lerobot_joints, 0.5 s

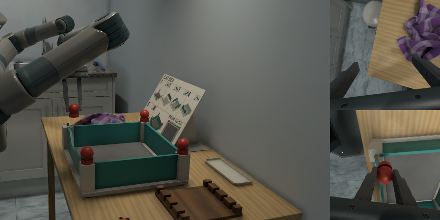R joints 123 7 -95 117 124 -92 31, 379 -7 185, 0 -29 -96, 96 -28 8, 37. L joints 125 68 -94 120 -79 110 -114, 478 435 238, 16 18 -97, 29 -95 -13, 128. Torso joints 535. Base. Camera 28 -1439 565, 45 86 -25, 89 -45 5
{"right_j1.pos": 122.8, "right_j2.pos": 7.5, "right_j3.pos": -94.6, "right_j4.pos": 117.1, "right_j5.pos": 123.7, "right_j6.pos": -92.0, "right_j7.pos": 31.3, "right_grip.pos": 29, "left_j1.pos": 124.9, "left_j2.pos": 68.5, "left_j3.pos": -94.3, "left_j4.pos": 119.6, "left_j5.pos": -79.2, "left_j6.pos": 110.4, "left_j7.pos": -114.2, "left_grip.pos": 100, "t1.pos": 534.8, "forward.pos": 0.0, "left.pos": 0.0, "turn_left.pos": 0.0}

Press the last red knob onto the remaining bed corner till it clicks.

{"right_j1.pos": 122.0, "right_j2.pos": 4.6, "right_j3.pos": -95.1, "right_j4.pos": 118.6, "right_j5.pos": 123.9, "right_j6.pos": -88.4, "right_j7.pos": 37.4, "right_grip.pos": 21, "left_j1.pos": 124.9, "left_j2.pos": 68.5, "left_j3.pos": -94.3, "left_j4.pos": 119.6, "left_j5.pos": -79.2, "left_j6.pos": 110.3, "left_j7.pos": -114.2, "left_grip.pos": 100, "t1.pos": 534.8, "forward.pos": 0.0, "left.pos": 0.0, "turn_left.pos": 0.0}
